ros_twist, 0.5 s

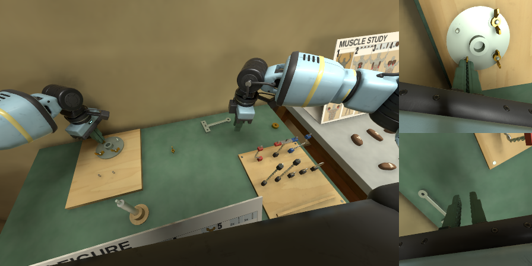R 543 -219 101, 0 0 -100, -98 21 0, 17. L 618 324 40, -1 0 -100, -94 34 1, 2. Base. Head -10 52. Camera 202 -13 530, 61 -11 -79, -17 -98 0

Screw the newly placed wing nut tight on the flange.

right_twist: {linear: {x: 0.000, y: 0.000, z: 0.000}, angular: {x: 0.00, y: 0.00, z: 0.00}}
right_gripper: {position: 0.017}
left_twist: {linear: {x: 0.000, y: -0.001, z: 0.001}, angular: {x: -0.01, y: 0.00, z: -0.48}}
left_gripper: {position: 0.000}
cmd_vel: {linear: {x: 0.000, y: 0.000}, angular: {z: 0.000}}
head: {pan: 0.00, tilt: 0.00}
